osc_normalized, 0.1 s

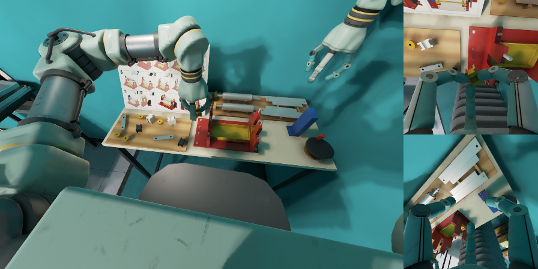R 621 -319 229, 1 0 -100, -92 -40 -1, 65, tips 0 -41 147, 35 21 147, -35 21 147. L 441 98 137, 0 -3 -100, 59 -81 3, 20, tips 0 23 133, 12 -9 131, -14 -9 132. Base. Camera 97 12 511, 56 10 -83, 18 -98 0

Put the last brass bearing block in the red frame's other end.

[0.000, -0.002, 0.000, 0.000, 0.000, 0.000, 0.08, 0.000, 0.000, 0.000, 0.000, 0.000, 0.000, 0.000, 0.000, 0.000, 0.022, -0.063, 0.023, 0.000, -0.002, -0.180, 0.92, 0.000, 0.000, 0.000, 0.000, 0.000, 0.000, 0.000, 0.000, 0.000, 0.000, 0.000, 0.000]
